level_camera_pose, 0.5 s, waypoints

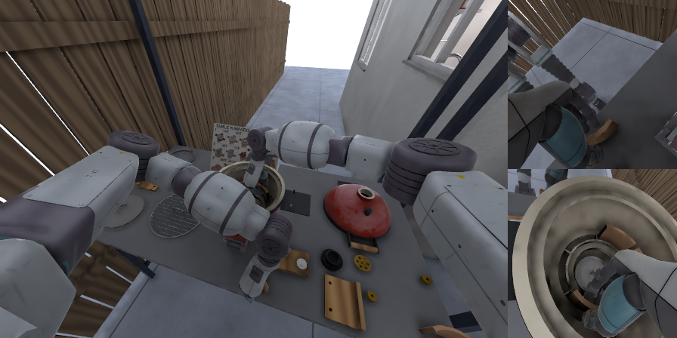R 35 581 530, 33 90 28, -70 43 -57, 14, tips 21 39 153, 34 72 154, 9 74 153. L 15 661 193, 17 95 28, 51 -32 80, 32, tips 21 -32 153, 34 -84 154, 9 -84 154. Base. Head 16 41. Camera 733, 0 66 75, 100 0 0
R509645383533590528430543443014t500500500i500500500m500500500 L504665298517595528551468580032t500500500i500500500m500500500 B500500500 E500500

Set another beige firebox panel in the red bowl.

R509629377532590528431543441026t500494500i500509501m500507501 L504669298517595528551468579020t500494500i500505500m500507500
